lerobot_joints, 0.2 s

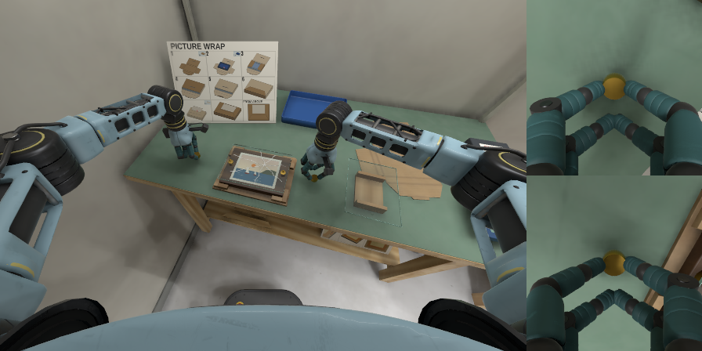R joints 73 39 -85 90 76 -84 -41, 507 -170 47, 0 0 -100, -4 100 0, 16, tips 18 -16 129, 19 16 130, -19 5 126, -19 -5 126. L joints 81 33 -97 57 90 -77 32, 594 266 38, -1 0 -100, -99 -14 1, 16, tips 19 16 130, 19 -16 131, -19 -4 126, -19 5 126. Torso joints 766. Base. Head 0 55. Camera 127 0 575, 57 0 -82, 0 -100 0
{"right_j1.pos": 72.5, "right_j2.pos": 39.1, "right_j3.pos": -84.9, "right_j4.pos": 89.7, "right_j5.pos": 76.5, "right_j6.pos": -83.6, "right_j7.pos": -41.4, "right_grip.pos": 14, "right_thumb_x.pos": 18.0, "right_thumb_y.pos": -15.7, "right_thumb_z.pos": 129.5, "right_index_x.pos": 18.6, "right_index_y.pos": 16.2, "right_index_z.pos": 130.3, "right_middle_x.pos": -18.6, "right_middle_y.pos": 4.6, "right_middle_z.pos": 125.7, "right_ring_x.pos": -18.6, "right_ring_y.pos": -4.8, "right_ring_z.pos": 125.8, "left_j1.pos": 81.0, "left_j2.pos": 32.9, "left_j3.pos": -96.5, "left_j4.pos": 56.6, "left_j5.pos": 90.2, "left_j6.pos": -76.6, "left_j7.pos": 32.2, "left_grip.pos": 14, "left_thumb_x.pos": 19.5, "left_thumb_y.pos": 15.9, "left_thumb_z.pos": 129.6, "left_index_x.pos": 18.6, "left_index_y.pos": -16.0, "left_index_z.pos": 130.5, "left_middle_x.pos": -18.6, "left_middle_y.pos": -4.5, "left_middle_z.pos": 126.0, "left_ring_x.pos": -18.6, "left_ring_y.pos": 4.9, "left_ring_z.pos": 125.8, "t1.pos": 766.4, "forward.pos": 0.0, "left.pos": 0.0, "turn_left.pos": 0.0, "pan.pos": 0.1, "tilt.pos": 55.1}

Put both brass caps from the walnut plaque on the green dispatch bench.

{"right_j1.pos": 69.8, "right_j2.pos": 38.3, "right_j3.pos": -85.9, "right_j4.pos": 87.6, "right_j5.pos": 74.4, "right_j6.pos": -80.7, "right_j7.pos": -40.8, "right_grip.pos": 1, "right_thumb_x.pos": 18.8, "right_thumb_y.pos": 13.3, "right_thumb_z.pos": 112.6, "right_index_x.pos": 18.6, "right_index_y.pos": -26.7, "right_index_z.pos": 96.8, "right_middle_x.pos": -18.6, "right_middle_y.pos": -24.5, "right_middle_z.pos": 101.1, "right_ring_x.pos": -18.6, "right_ring_y.pos": 24.5, "right_ring_z.pos": 101.7, "left_j1.pos": 78.7, "left_j2.pos": 31.8, "left_j3.pos": -96.6, "left_j4.pos": 54.6, "left_j5.pos": 89.4, "left_j6.pos": -74.4, "left_j7.pos": 31.4, "left_grip.pos": 1, "left_thumb_x.pos": 18.3, "left_thumb_y.pos": -13.3, "left_thumb_z.pos": 112.3, "left_index_x.pos": 17.6, "left_index_y.pos": 26.9, "left_index_z.pos": 95.5, "left_middle_x.pos": -18.6, "left_middle_y.pos": 24.9, "left_middle_z.pos": 101.5, "left_ring_x.pos": -18.6, "left_ring_y.pos": -24.3, "left_ring_z.pos": 102.4, "t1.pos": 766.5, "forward.pos": -0.1, "left.pos": 0.1, "turn_left.pos": 0.0, "pan.pos": 0.1, "tilt.pos": 54.9}
